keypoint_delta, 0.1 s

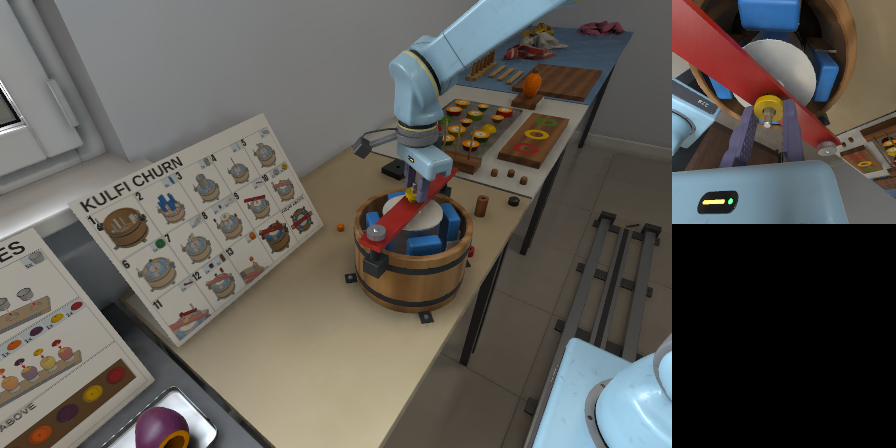R 115 358 555, -2 100 -1, -37 0 93, 30. Base. Camera 564, -4 62 78, 100 6 0

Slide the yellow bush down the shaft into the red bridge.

R500503500489501528510501472 B500500500
